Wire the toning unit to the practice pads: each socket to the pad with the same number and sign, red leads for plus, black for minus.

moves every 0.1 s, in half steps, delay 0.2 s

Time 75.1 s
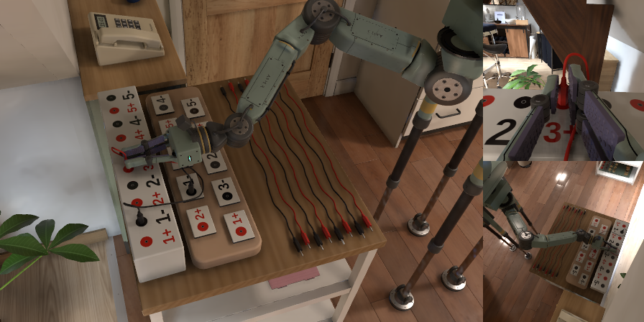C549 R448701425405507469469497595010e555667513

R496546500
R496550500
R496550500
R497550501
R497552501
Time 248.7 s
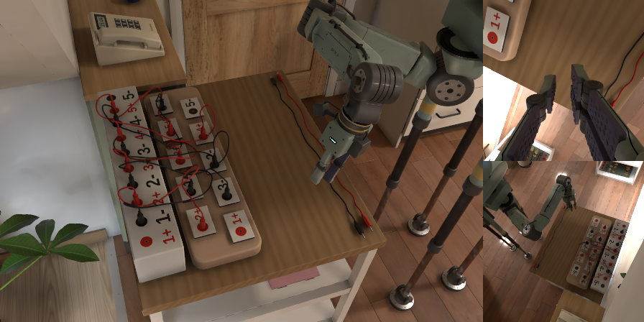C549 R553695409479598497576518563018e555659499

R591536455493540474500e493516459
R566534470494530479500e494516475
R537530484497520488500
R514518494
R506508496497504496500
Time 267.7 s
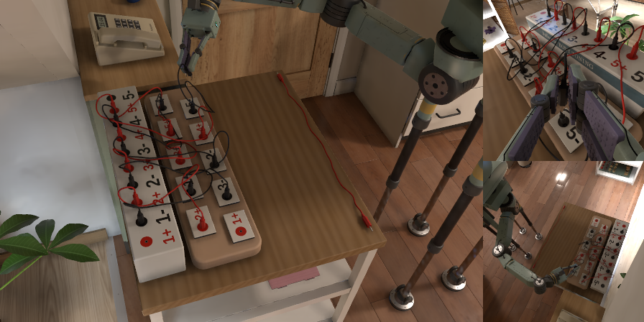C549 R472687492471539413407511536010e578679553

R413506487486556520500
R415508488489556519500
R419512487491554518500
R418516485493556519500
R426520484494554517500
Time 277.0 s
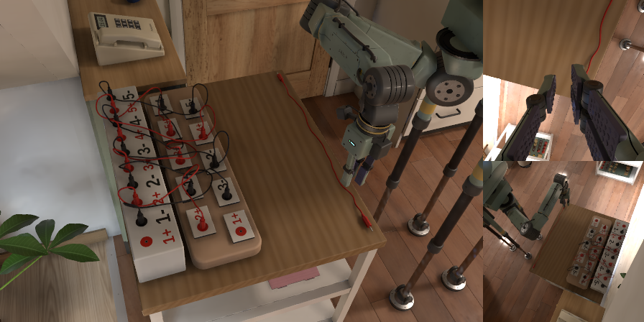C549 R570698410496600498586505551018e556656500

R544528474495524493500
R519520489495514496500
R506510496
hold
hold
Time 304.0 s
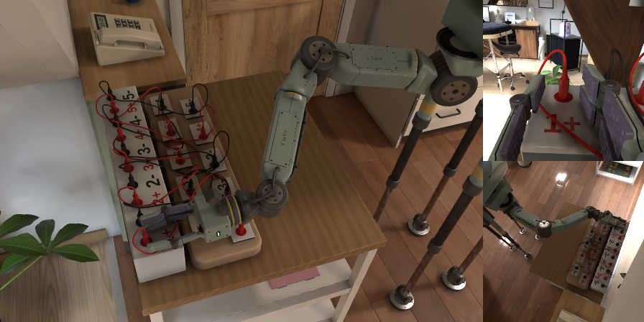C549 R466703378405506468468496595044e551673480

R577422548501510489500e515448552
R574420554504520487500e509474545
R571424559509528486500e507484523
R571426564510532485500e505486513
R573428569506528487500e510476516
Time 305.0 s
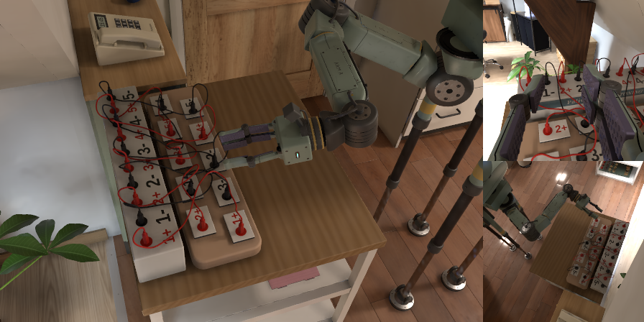C549 R504670406403524491490497599045e556656501

hold
hold
hold
hold
hold
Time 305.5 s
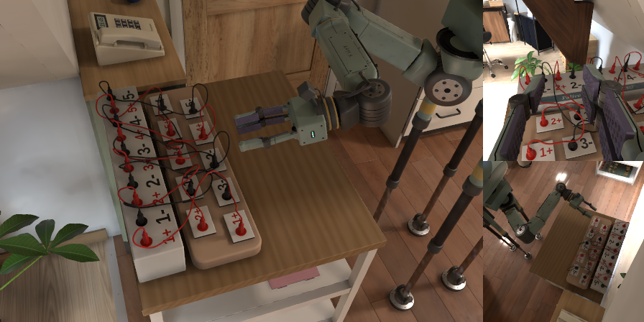C549 R509666411404525489489500599045e558655508

hold
hold
hold
hold
hold
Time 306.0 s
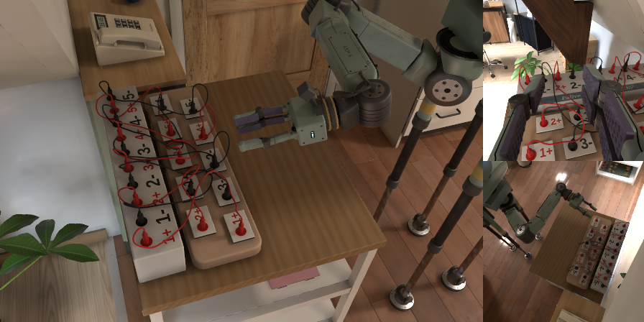C549 R509666411404525489489500599045e558655508

hold
hold
hold
hold
hold
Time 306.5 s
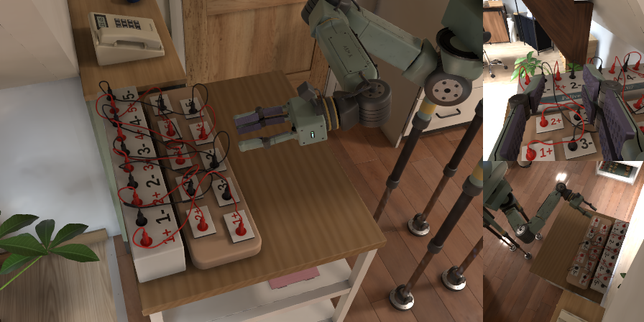C549 R509666411404525489489500599045e558655508

done
